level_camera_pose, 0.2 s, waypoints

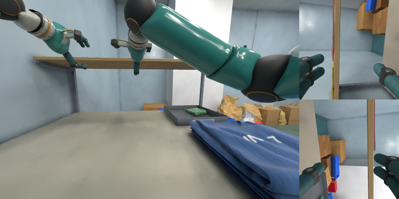R -62 -99 468, -18 22 96, -1 -98 22, 80, tips 0 -49 146, 12 48 147, -12 48 147. L -282 -123 450, 7 19 98, 0 98 -19, 79, tips 0 49 145, 12 -48 146, -12 -48 147. Base. Head -6 9. Camera 236, 0 15 99, 100 0 0
R485475367482522596499402522080t500500500i500500500m500500500 L430469363507519598500598481079t500500500i500500500m500500500 B500500500 E500500

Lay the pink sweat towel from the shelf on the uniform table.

R482470368481519596499402519080 L430468364507517598500598483079
